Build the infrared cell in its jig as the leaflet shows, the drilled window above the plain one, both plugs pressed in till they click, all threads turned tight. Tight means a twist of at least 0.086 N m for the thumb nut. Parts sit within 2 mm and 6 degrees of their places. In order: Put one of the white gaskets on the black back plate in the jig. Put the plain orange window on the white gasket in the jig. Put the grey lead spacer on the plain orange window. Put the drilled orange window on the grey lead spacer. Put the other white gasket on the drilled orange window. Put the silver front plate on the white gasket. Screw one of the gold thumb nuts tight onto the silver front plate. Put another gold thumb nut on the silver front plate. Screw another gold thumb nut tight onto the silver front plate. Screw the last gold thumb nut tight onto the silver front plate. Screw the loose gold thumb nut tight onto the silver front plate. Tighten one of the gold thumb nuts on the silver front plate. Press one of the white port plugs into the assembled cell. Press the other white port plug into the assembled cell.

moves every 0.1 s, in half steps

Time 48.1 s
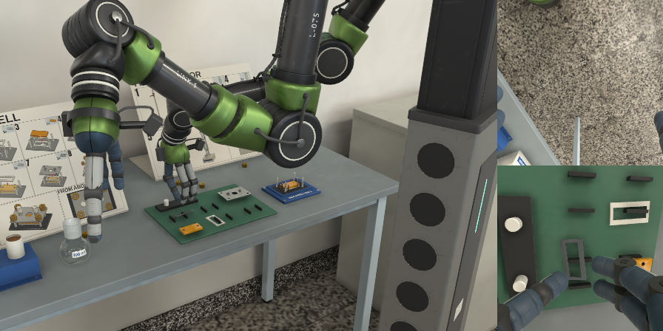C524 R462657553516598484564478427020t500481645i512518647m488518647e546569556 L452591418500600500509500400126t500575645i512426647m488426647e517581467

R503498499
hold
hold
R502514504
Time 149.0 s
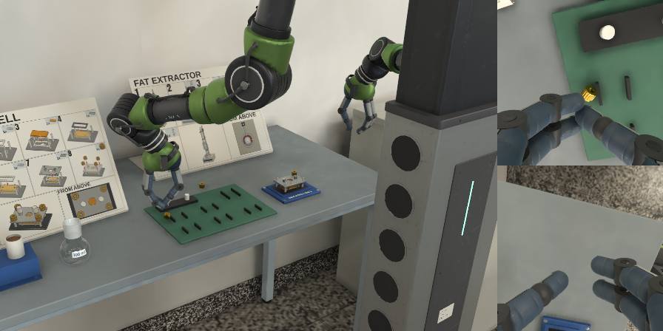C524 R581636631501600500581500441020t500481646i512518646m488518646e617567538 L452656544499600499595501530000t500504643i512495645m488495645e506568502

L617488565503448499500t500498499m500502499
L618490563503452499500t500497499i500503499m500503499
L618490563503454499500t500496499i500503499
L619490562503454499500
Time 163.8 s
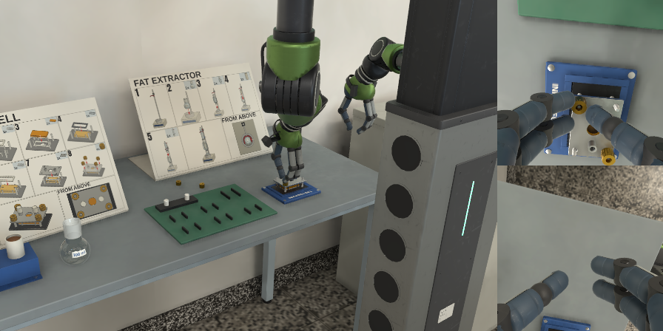C524 R581636631500600500581500441020t500481646i512518646m488518646e617567538 L528656586501600499435501576009t500514645i512487647m488488646e521569494

L498498499502356501500
L499498497501354503500
L500498496499356502500
L502498497497356501500
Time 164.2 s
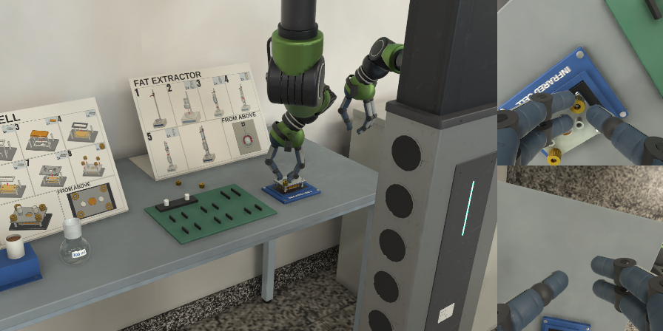C524 R581636631500600500581500441020t500481646i512518646m488518646e617567538 L528656586500600501400500501010t500514645i512487647m488487647e524568508

L501498494497356501500
L503498495498356499500
L503498495498356499500
L503498495498356499500
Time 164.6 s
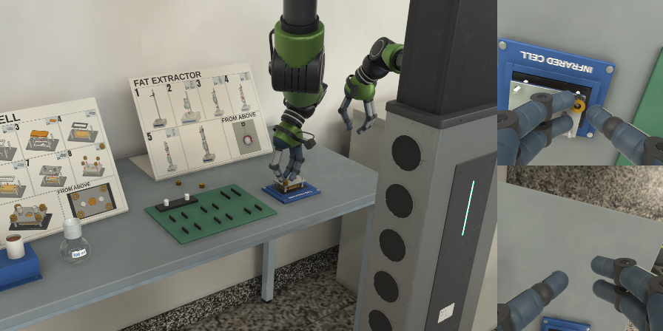C524 R581636631500600500581500441020t500481646i512518646m488518646e617567538 L528656586499600502434501425010t500514645i512487647m488487647e526566520

L505498496498356496500
L505498496498356496500
L504498498499354497500
L504498498499354497500
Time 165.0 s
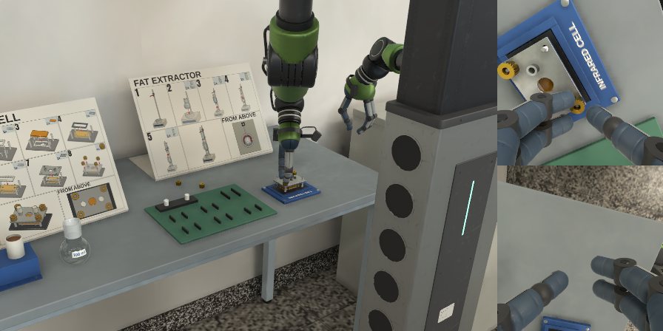C524 R581636631500600500581500441020t500481646i512518646m488518646e617567538 L529656585499600501513501401010t500514645i512487647m488487647e523565524

L504498498501354498500
L503498499501356498500
L503498499501356498500
L502500501501356498500
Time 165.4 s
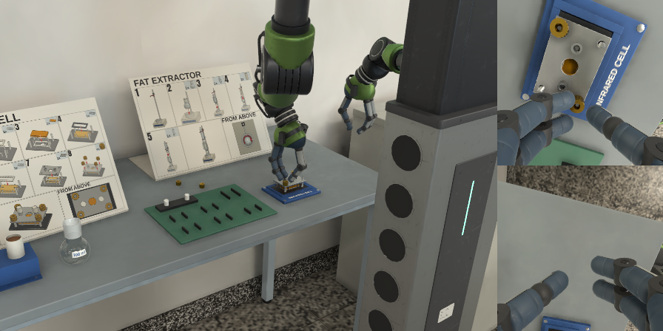C524 R581636631500600500581500441020t500481646i512518646m488518646e617567538 L529656586499600500577501437010t500514645i512487647m488487647e520567515

L502500501501356498500
L501500503503356499500
L501498503503356499500
L499498502504356500500
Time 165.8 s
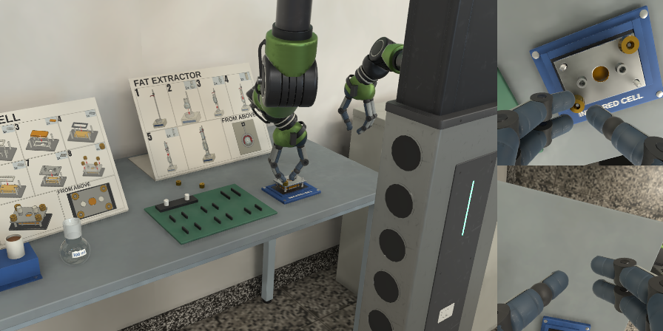C524 R581636631500600500581500441020t500481646i512518646m488518646e617567538 L529656586499600498596501527010t500514645i512487647m488487647e520569502

L497498501504360500500
L497498501504374500500
L499498502504390500500
L499498502503404502500
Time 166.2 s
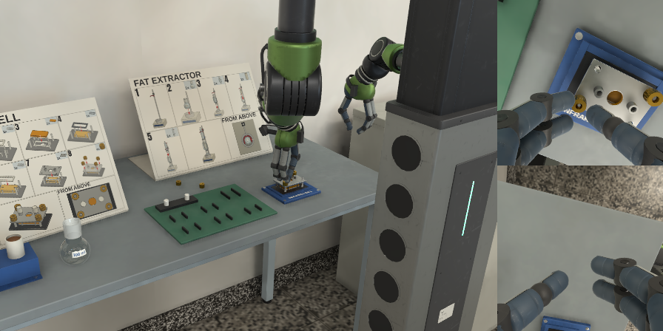C524 R581636631500600500581500441020t500481646i512518646m488518646e617567538 L529656586500600498550502587010t500514645i512487647m488487647e521569491

L502502501503428502500
L502508501504458500500i500501500m500501500
L503510499t500495500i500505500m500505500
L501510498
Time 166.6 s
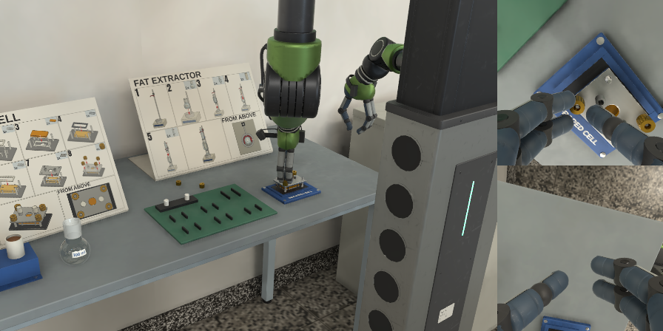C524 R581636631500600500581500441020t500481646i512518646m488518646e617567538 L529657587500600500521500598010t500514645i512487647m488487647e521569489

Lt500495500i500505500m500505500
Lt500495500i500505500m500505500
Lt500499500i500503500m500502500
Lt500497499i500503499m500502499
Lt500496498i500504498m500503498
hold
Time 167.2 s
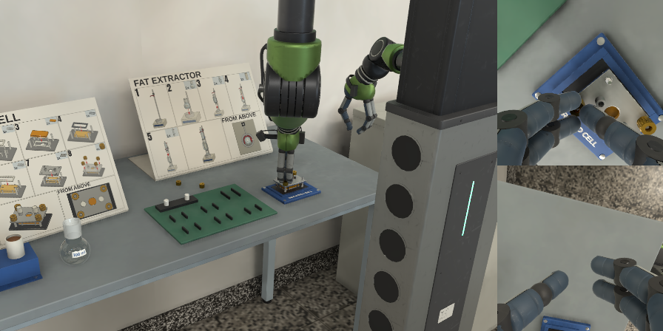C524 R581636631500600500581500441020t500481646i512518646m488518646e617567538 L529657587500600500520500598000t500508645i512492647m488494646e521569490

L499500497500506500500t500494498i500505498m500504499
L499502497499530502500t500495498
L499502497499558502500t500495498i500504499m500504499
L502502497500578500500t500495497i500504498
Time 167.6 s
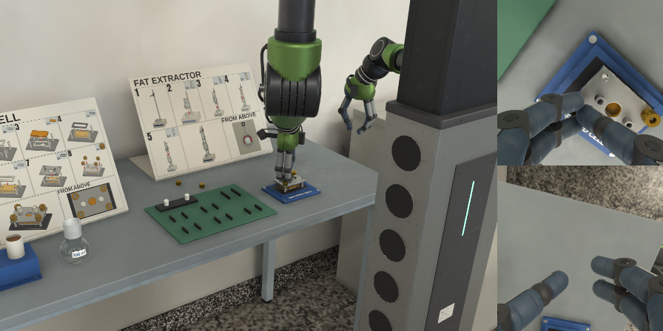C524 R581636631500600500581500441020t500481646i512518646m488518646e617567538 L529657587499600500539501592000t500505644i512495646m488496646e521569490

L502502497501582498500t500494497i500505498m500504498
L503502499501562498500m500504498
hold
hold
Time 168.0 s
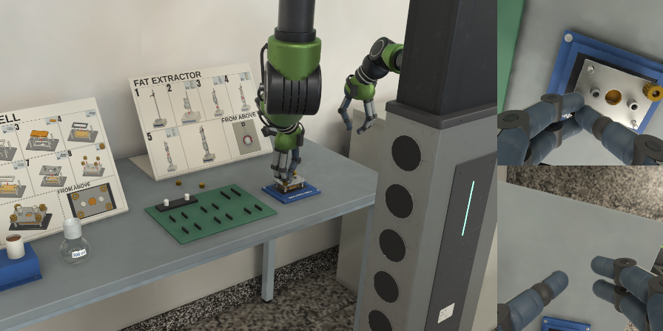C524 R581636631500600500581500441020t500481646i512518646m488518646e617567538 L529657587500600500567500575000t500504643i512495646m488496645e521569493

hold
hold
L501498498t500495498
L499496497t500499499i500501499m500500499
